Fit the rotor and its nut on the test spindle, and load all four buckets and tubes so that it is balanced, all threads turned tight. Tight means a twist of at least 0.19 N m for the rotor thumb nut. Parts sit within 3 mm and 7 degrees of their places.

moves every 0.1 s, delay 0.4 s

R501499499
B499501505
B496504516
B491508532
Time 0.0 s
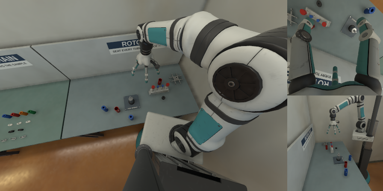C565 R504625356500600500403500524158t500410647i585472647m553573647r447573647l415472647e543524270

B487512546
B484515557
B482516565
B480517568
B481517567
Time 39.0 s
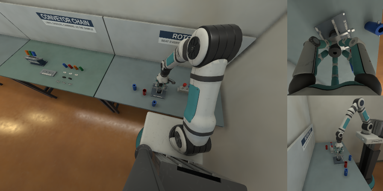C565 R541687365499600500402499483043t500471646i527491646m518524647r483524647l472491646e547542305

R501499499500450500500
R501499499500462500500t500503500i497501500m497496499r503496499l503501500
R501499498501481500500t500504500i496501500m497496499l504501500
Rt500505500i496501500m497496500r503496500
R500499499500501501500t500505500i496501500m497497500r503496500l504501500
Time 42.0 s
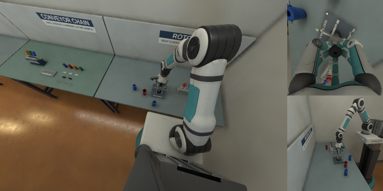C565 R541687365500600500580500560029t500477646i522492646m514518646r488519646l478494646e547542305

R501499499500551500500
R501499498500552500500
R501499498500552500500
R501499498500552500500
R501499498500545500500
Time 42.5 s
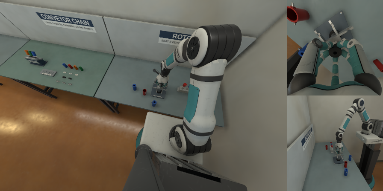C565 R541687365500600500594500466029t500477646i522492646m514518646r487519646l478493646e547542305

R501499499500525500500
hold
R501498498500501500500
hold
hold
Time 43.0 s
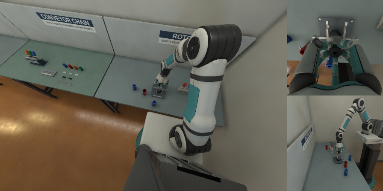C565 R541687365500600500533500405029t500477646i522492646m514518646r487519646l478493646e547542305

R501499498500501500500t500508496i490505495m493490494r506489494l511503495
R501499499500502500500t500502499i497501499m498498499r502497499l503501499
Rt500499500i501500500m500501500r500501500l499500500
R501499499500498500500m500501500
R501499498500496500500t500499500i501500500m500501500r500500499
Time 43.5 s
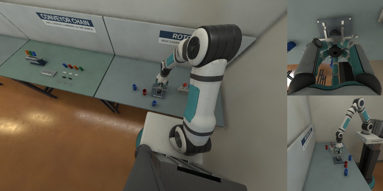C565 R541687365500600500530500405029t500477646i522492646m514518646r487519646l478493646e547542305

R500499498500493500500i501500500m501501500r499500500l500500499
R500499499500476500500t500497500i504499500m502503500r498503500l497499500
R501499499501458500500t500496500m502503500l496499500
R501499499501450500500t500497499l497499500
R501499499500449500500t500498500m501501500r498502500
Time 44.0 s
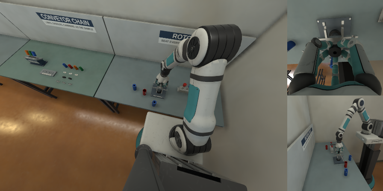C565 R541687365500600500532500405033t500475647i523491646m514520646r486520646l476493647e547542305

R500499499500449500500i501500500m501501500
R500499499500449500500l500499500
R501499499500449500500
R501499499500449500500
R501499499500449500500
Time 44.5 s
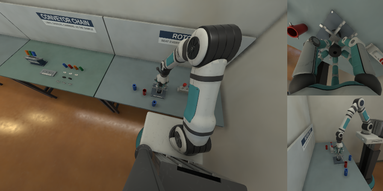C565 R541687365500600500595500469041t500471647i527491646m517523646r484524647l472492646e547542305

R501499499500448500500
R501499498500448500500
R501499498500449500500
R500499499500449500500
R500499499500449500500
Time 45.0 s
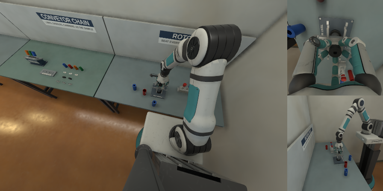C565 R541687365500600500578500562042t500471647i527491646m517524647r483524647l473491646e547542305

R501499499500449500500
R501499499500449500500
R501499499500449500500
R501499499500449500500
R501499499500449500500
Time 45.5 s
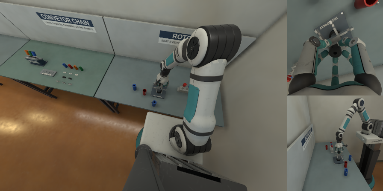C565 R541687365500600500492500600042t500471647i527491646m517524647r483524647l473491646e547542305

R500499499501449500500
R500499499501449500500
R501499498500449500500
R501499499500449500500
R501499499500449500500
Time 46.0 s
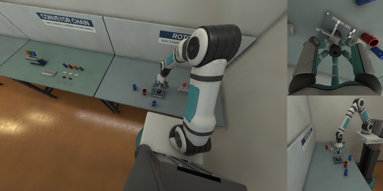C565 R541687365500600500413500549042t500471647i527491646m517524647r483524647l473491646e547542305

R501499499500448500500
R501499499500448500500
R500499498500449500500
R500499498501449500500
R501499499501449500500t500501500l499500501
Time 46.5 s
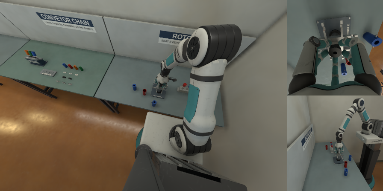C565 R541687365500600500411500454042t500471647i527491646m517524647r483524647l473491646e547542305

R501499499500462500500t500504500i497501500m498497500r502497500l502501501
R501499499500481500500t500505500i496502500m497496500r503496500l504501500
Rt500505500i496502500r503496500l505502500
R501499499500502500500t500505500i496502500m497496500r503496500l505502500
R501499499500517500500t500501500i495502500m497496500r503496500l505502500
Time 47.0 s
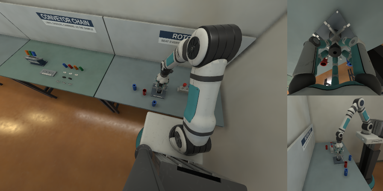C565 R541687365500600500481500402041t500472647i527491646m517523647r483524647l472491647e547542305

R501499498500536500500t500503498i496501498m497496498r502496498l505501498
R501500498500548500500t500508496i490503495m493491494r506490494l511502494
R501500499500551500500t500513493i484506491m489486490r510485490l518504490
R501499499500551500500t500513494i484506491l518505490
R501499499500552500500
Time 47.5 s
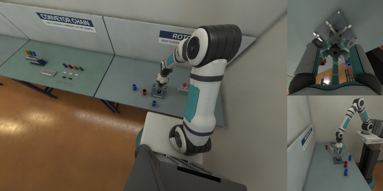C565 R541687365500600500460500409032t500476647i523492647m514519647r486520647l476493648e547542305

R501498499500552500500t500512494
R501498499500552500500i485506492r509485491l518503491
R501498499500552500500
R501498499500551500500
R501498499500551500500
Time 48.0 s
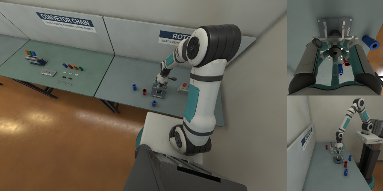C565 R541687365500600500401500483029t500477646i521493646m513519646r487519646l477494646e547542305

R501498499501552500500
R501498499501552500500
R501498499500551501500
R501498499500551501500
R501498498500552500500
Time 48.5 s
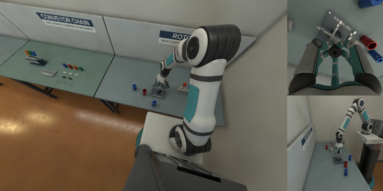C565 R541687365500600500432500573029t500477646i521493646m513519646r487519646l477493646e547542305

R501498498500552500500
R501499498500552500500
R501498498500551500500
R501498498500551501500i485507491r508485491
R501499498500552501500
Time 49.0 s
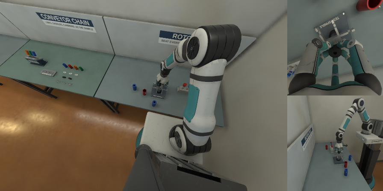C565 R541687365500600500514500599029t500477646i521493646m513519646r487519646l478493646e547542305

R501498498500552500500
R501498498500551500500
R501499498500551500500
R501498498500552500500
R501498498500552500500
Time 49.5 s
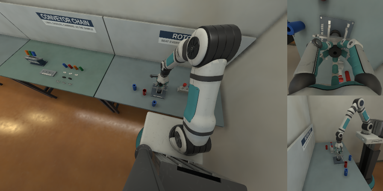C565 R541687365500600500594500534029t500477646i522493646m513519646r487519646l478493646e547542305

R501498498500551500500
R500498498500551500500
R500498498500552500500
R501498498500545500500i485507492l518503490
R500498498500525500500
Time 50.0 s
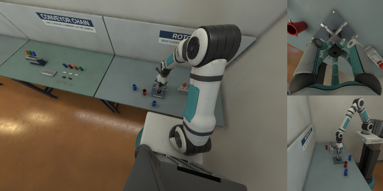C565 R541687365500600500580500440029t500477646i522493646m513519646r487518646l478493646e547542305

R500498499500508500500
hold
hold
hold
R501498498500501500500t500511495i487506493m492487493r508487493l516503492
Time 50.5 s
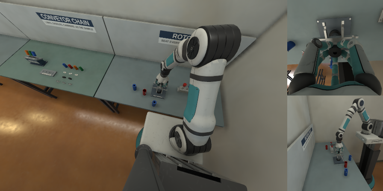C565 R541688365500600500530500405029t500477646i522493646m513519646r487518646l478492646e547542305

R501498498500503500500t500505498i494503497m496494497r504494497l508501497
R501498499500501500500t500500499i500501500m500501500r500501500l501500500
R500498499500497500500t500499500i501500500l499500500
R500499499500496500500m500501500r499500500
R501499498500493500500t500499499i500500499m500500499r499500499l499500499
R501499498500476500500t500498499i501499499m501501499r499501499l498499499
R501499499500458500500t500496500i503499500m502503500r498503500l497499500
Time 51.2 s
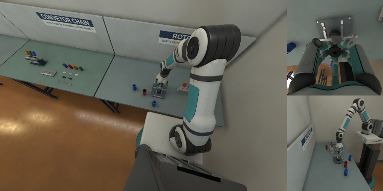C565 R541687365500600500529500404032t500476646i523493646m514520646r486520646l477492647e547542305

R500499499500450500500i504498500m502502500
R500499499500449501500t500498500i502499500
R501499499500449501500t500499500m501501500
R502499499501449500500i501500500r499501500l499500500
R501499499501449500500m501501500r499501500
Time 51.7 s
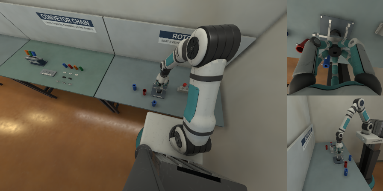C565 R541687365500600500569500428038t500472646i525492646m515522646r484521646l474491646e547542306

R500499499500449500500l499500500
R500499499500449500500r500501500
R501499499500449500500
R501499498500449500500
R501499498500449500500
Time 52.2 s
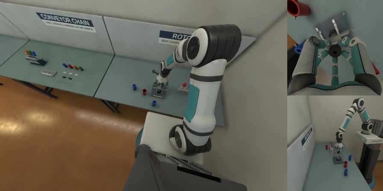C565 R541687365500600500599500517041t500471646i528491646m516523646r483523646l473491646e547542306

R501499499500449500500
R501499499500449500500
R501499499500456500500t500502500i499500500m499499500r501498500l502501500
R500499499501474500500t500504500i495501500m498497500r502497500l504501500
Ri492503500r502497500l504501500
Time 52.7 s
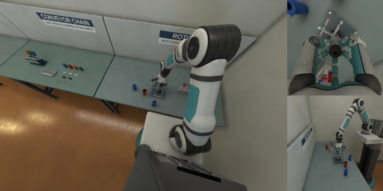C565 R541687365500600500549500587042t500471646i528491646m517524646r483524646l472491646e547542305

R501499499500500500500t500504500i497501500m498497500r502496500l505501500
R501499499500510500500t500504500i496501500m498497500r502496500l505501500
R501499499500528500500t500504500i501500500m498497500r503496500l504502500
R501499499500541500500t500499500m499499500r500501500l500500499
R500500499500546500500t500504498i493503497m497496498r504494497l507502497
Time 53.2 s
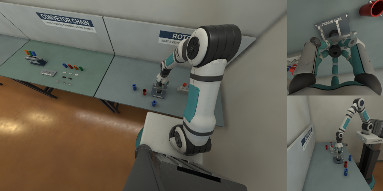C565 R541687365500600501489499599036t500474646i523492646m515521646r485521646l476492646e547542306

R500500499500547500500t500509495i486505493m492490494r507488493l513504493
R501499498500547501500t500513493i481506490m489486490r510484490l519505490
R501499499500546501500t500512494i483505491m489487491
R501499499500546500500
R501498499500547500500l517505491
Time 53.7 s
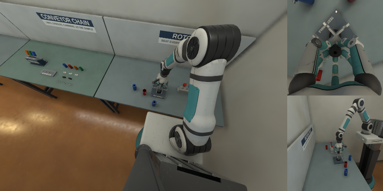C565 R541687365500600500551500586032t500476646i523493646m514519646r486520647l478493646e547542306

R500498499500547500500
R501498499500545500500
R501498499501542500500
R501498499501540500500
R501498499500540500500i485509491m486490492r506484492l518500491
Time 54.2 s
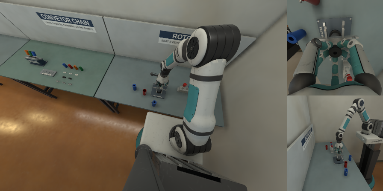C565 R541688365500600500597500523030t500477646i522493646m514518645r487519646l479493646e547542306

R501498499500534500500i486511491m484492492r504483492l519497491
R501498499500518500500i487513492m482493492r502482492l520494491
R501498498500506500500
Ri488516492m481495492r501481492l521491491
hold
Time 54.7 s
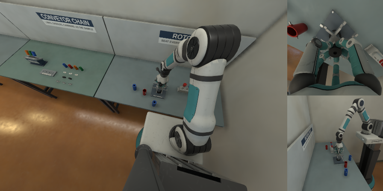C565 R541688365500600500581500441030t500477646i520488645m517515645r491521645l478498646e547542306

Rt500507497i492506496m491494496r500488496l513498495
Rt500501499i499502499m498499499r500498499l502499499
R501497499t500499500i501500500m500501500r500501500l499500500
hold
Rt500500499i501501500m499502500r500501500l500499500
Rt500499500m500501500r499501500l500499500
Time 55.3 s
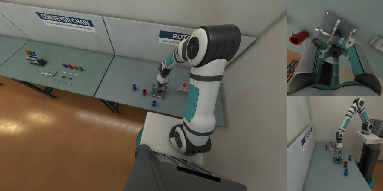C565 R541688365500600500575500434031t500476646i520487646m519514645r490521646l477498646e547542305

Rt500496500i504499500m502504500r497503500l497498500
Rt500491500i509500500m503508500r493505500l491494499
Ri509501500m502509500r493505500l491492499
Rt500495501i507502501m500507501r494503501l495494501
R500497498m499504501r496501501l498497501
R500486498m499503501l500499501
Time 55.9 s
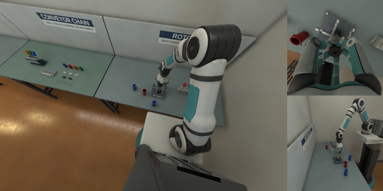C565 R541687365500600500574500433038t500473646i523487646m520518646r488524646l474497646e547542305

R504476499500499500500i501501500
R519474503500495500500i501501500m500501500
R535480507500491500500
R546491511500488500500
R550501512500487500500
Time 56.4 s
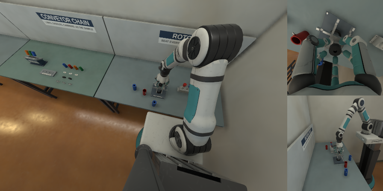C565 R541685365500600500574500433051t500466647i531488647m520527646r481527647l467490647e547541304

R551505511500487500500
R551505510500487500500
R551504511501486499500
R552504511501486499500
R551504511500487500500
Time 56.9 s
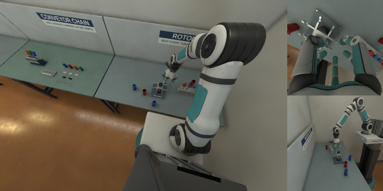C565 R562678370499600500586500449051t500466647i532489647m520527647r481527647l467490647e558540303

R551504511500487500500
R551505511500487499500
R551505511501487499500
R550506511501486499500
R549508511500487499500
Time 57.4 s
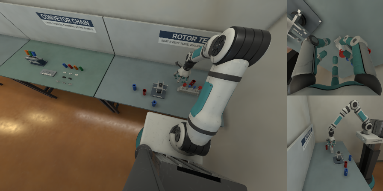C565 R591681377499600500596501473051t500466647i532489647m520527647r481527647l467490647e572547308

R545516510500488500500
R538523508501490500500
R524525504501494499500
R510522502
R502512500500499499500
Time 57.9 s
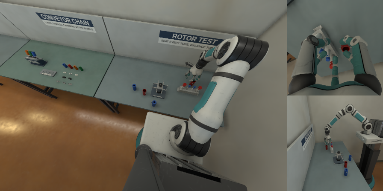C565 R616684383500600500600500496051t500466647i532489647m520527647r481527647l467490647e582556312

R499503499
hold
hold
hold
hold
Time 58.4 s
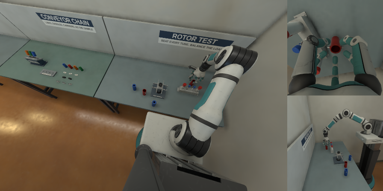C565 R627696385500600500600500507051t500466647i532489647m520528647r481527647l467490647e590567317

hold
R499499499
hold
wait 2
R505505497
R510510495500499500500t500503500i498501500m499499500r501498500l502500500
